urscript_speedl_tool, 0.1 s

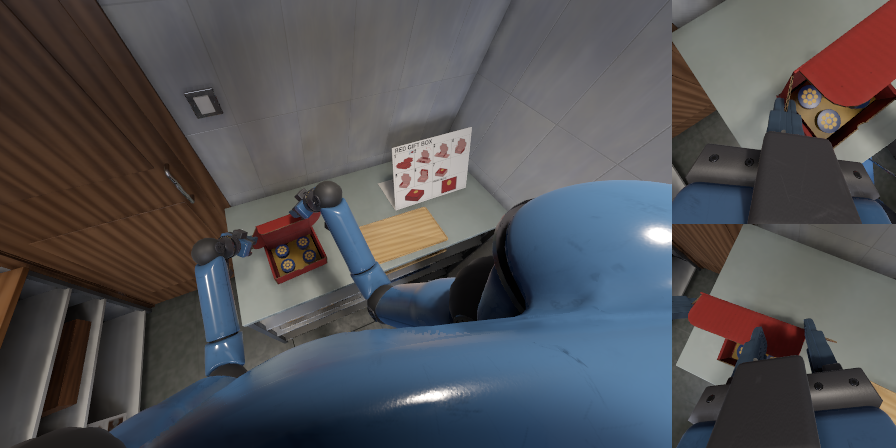R -128 623 467, -48 78 41, 59 -6 81, 50. L -301 713 387, 16 79 59, 93 8 -36, 2. Base. Camera 897, 0 84 54, 100 0 0

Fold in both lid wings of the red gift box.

speedl(in_tool([-0.036, 0.091, -0.021, 0.41, -0.03, -0.57]), a=5) # right
rq_move(119) # right
speedl(in_tool([0.000, 0.000, 0.000, 0.00, 0.00, 0.00]), a=5) # left
rq_move(254) # left
set_base([0.000, 0.000, 0.00])
